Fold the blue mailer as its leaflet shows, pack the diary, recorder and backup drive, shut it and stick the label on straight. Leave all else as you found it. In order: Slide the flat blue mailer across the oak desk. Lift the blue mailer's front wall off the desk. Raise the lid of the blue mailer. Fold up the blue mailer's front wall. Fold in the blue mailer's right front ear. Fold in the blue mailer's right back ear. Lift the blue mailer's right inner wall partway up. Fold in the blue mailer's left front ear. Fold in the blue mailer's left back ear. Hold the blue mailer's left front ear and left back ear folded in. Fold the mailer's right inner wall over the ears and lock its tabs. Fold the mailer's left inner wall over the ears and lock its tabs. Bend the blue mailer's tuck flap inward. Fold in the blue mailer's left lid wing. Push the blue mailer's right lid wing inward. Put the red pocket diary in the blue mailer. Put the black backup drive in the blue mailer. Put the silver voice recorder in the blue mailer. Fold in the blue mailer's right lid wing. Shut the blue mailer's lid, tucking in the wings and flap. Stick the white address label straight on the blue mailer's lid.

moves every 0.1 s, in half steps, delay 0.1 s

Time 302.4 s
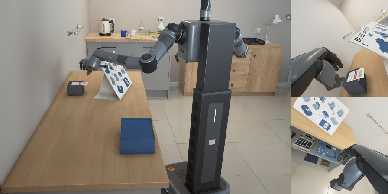C520 R584635840500600500403500522057t517510624i527584624m506584624r484583621e684602794 L409631730473581552537558428029t517476624i526431625m506431624r485430621e509596651

R502498497
hold
hold
hold
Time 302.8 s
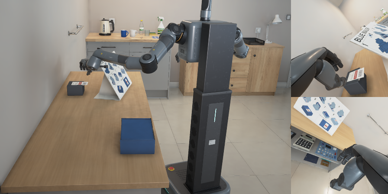C520 R584634839500600500403500522057t517510624i527584624m506584624r484583621e685602793 L409631730473581552537559428029t517476624i526431625m506431624r485430621e509596651

hold
hold
L500512507503500502500
L498526518507502504500
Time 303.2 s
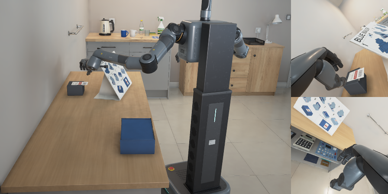C520 R584634839500600500403500522057t517510624i527584624m506584624r484583621e685602793 L409631730473581552537559428029t517476624i526431625m506431624r485430621e509596651

L496546528513502506500
L495562537519502508500
L496574543521502509500
L497576546521502511500
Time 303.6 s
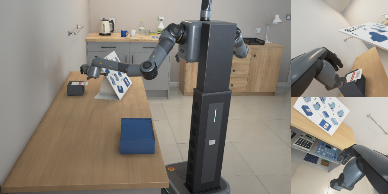C520 R584634839500600500403500522057t517510624i527584624m506584624r484583621e685602793 L408642737470573561533568435029t517476624i526431625m506431624r485430621e510608659

L501574542521502511500e500556584
L505570537521502511500e496542576
L502554525518500509500
L502536518511500505500
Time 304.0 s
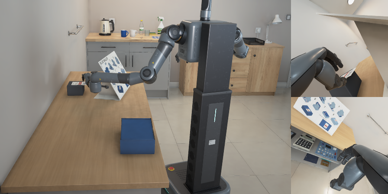C520 R584634839500600500403500522057t517510624i527584624m506584624r484583621e685602793 L408655745466561572526579445029t517476624i526431625m506431624r485430621e510620677

L502516508506500502500
hold
hold
hold
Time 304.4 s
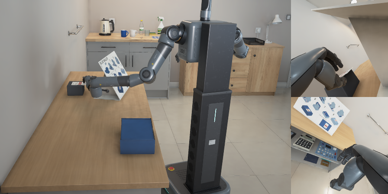C520 R584634839500600500403500522057t517510624i527584624m506584624r484583621e685602793 L409660748464555575524583450029t517476624i526431625m506431624r485430621e509623683

hold
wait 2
L499500497
hold
hold
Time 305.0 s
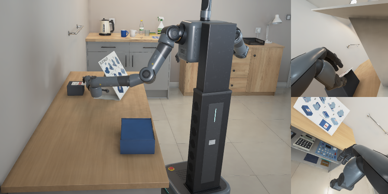C520 R584634839500600500403500522057t517510624i527584624m506584624r484583621e685602793 L409660748464556575524583450029t517476624i526431625m506431624r485430621e509623683

hold
L496504509
L492508519
L486512532
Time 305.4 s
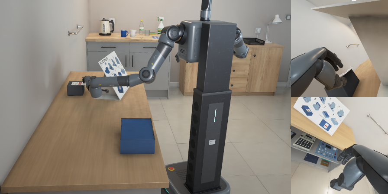C520 R584634839500600500403500522057t517510624i527584624m506584624r484583621e685602793 L408661749464556575524583450029t517476624i526431625m506431624r485430621e509623684

L480514542
L479512543
L480508537
L487504527
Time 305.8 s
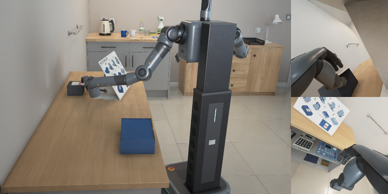C520 R584634839500600500403500522057t517510624i527584624m506584624r484583621e685602793 L404663757465556575524583450029t517476624i526431625m506431624r485430621e503622691

L492502519
L496500509
hold
L500500500
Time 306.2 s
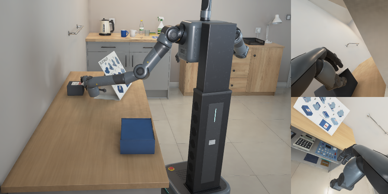C520 R584634839500600500403500522057t517510624i527584624m506584624r484583621e685602793 L402664761464556575524583450029t517476624i526431625m506431624r485430621e500621695

hold
Lt500497500i500503500m500502500r500503500
Lt500495500i500505500m500504500r500505500
Lt500495500i500505500r500505500
Lt500496500i499505500m500504500r500505500
Lt500496500i499505500m500504500r500505500
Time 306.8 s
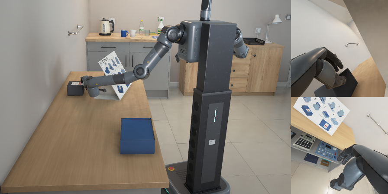C520 R584634839500600500403500522057t517510624i527584624m506584624r484583621e685602793 L402664761464556575524583450021t517472624i525435625m506434624r486435621e500621695

Lt500496500i499505500m500504500r500505500
Lt500496500i499506500m500504500r500505500
Lt500496500i499506500m500504501r500505500
Lt500495500i499506500m500504501r500505500
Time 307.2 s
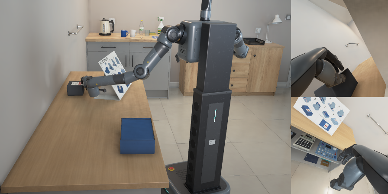C520 R584634839500600500403500522057t517510624i527584624m506584624r484583621e685602793 L402664761464556575524583450011t517467624i525441625m506439624r486441621e500621695

Lt500495500i500503500m500505500r500505500
Lt500495500i500501499m500506499r500505500
Lt500494500m500506500r500501500
Lt500495498i500506498m500501499r500502499
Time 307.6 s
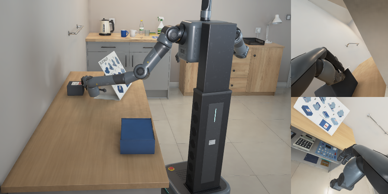C520 R584634839500600500403500522057t517510624i527584624m506584624r484583621e685602793 L403663761464556575524583450004t517464624i524444626m506443625r487446622e500621695

Lt501491496i499507498m500502498r500502499
Lt501491496i499507498m500503497
hold
hold
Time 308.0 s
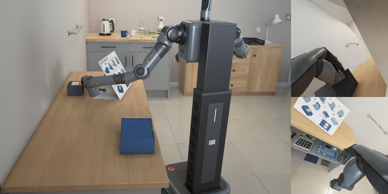C520 R584634839500600500403500522057t517510624i527584624m506584624r484583621e685602793 L402663761464555575524583450001t517462623i524446625m506444625r487446621e500621695

hold
L499500497
L501494496
L501482491
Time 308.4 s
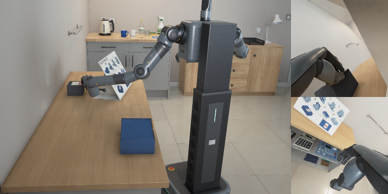C520 R584634839500600500403500522057t517510624i527584624m506584624r484583621e685602793 L402663761464555575524583450000t517461623i524447625m506445624r487446621e501621695

L502470482
L504458472t501494498m500501500r500502499e516498458
L505450467
L504448462498500499500
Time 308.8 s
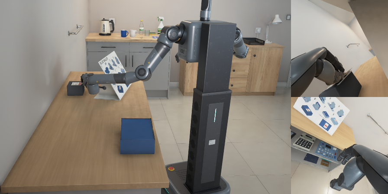C520 R584634840500600500403500522057t517510624i527584624m506584624r484583621e685602793 L403657758464556575524583450000t517460623i524447624m506445624r487448621e503621689

L501450455496500499500
L500452445492500497500
L504452438489500495500
L508452436486500493500e510462426
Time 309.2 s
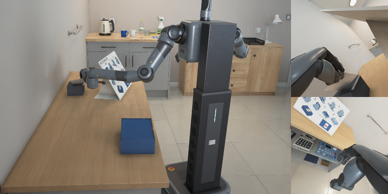C520 R584634840500600500403500522057t517510624i527584624m506584624r484583621e685602793 L403647747465559572526581446000t517460623i524447624m506445624r487448620e507619678

L512450441482498491500e509450420
L517452452477498487500e510438416
L521454464473498487500
L521462475476498489500
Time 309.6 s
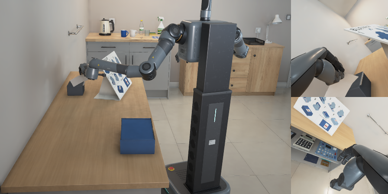C520 R584634839500600500403500522057t517510624i527584624m506584624r484583621e685602793 L406637734469571563532570436000t517460623i524447624m506445624r487448620e509608660

L515472484484498492500
L508486491492498495500
hold
hold
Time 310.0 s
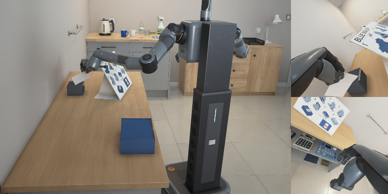C520 R584634839500600500403500522057t517510624i527584624m506584624r484583621e685602793 L409631729473581552537559428000t517460623i524447624m506445624r487448620e509596650

hold
hold
B496500498
B488500495
